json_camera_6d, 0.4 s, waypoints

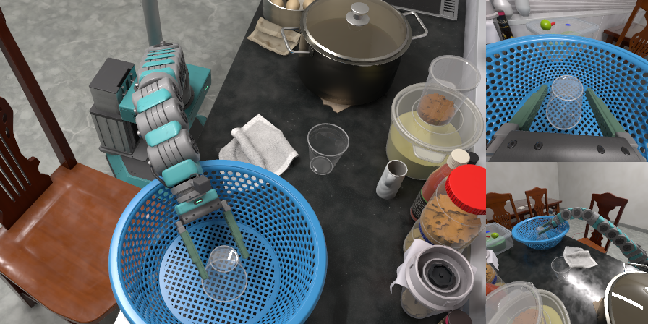R -37 194 952, 42 91 -4, -87 39 -31, 78. Camera 1778, 2 -58 -81
{"arm": {"position": [-0.037, 0.194, 0.952], "rotation": [0.267, -0.162, -0.950, -0.867, 0.389, -0.311], "gripper": 0.078}}

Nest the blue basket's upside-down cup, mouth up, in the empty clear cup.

{"arm": {"position": [-0.035, 0.203, 0.956], "rotation": [0.263, -0.167, -0.950, -0.867, 0.390, -0.309], "gripper": 0.072}}
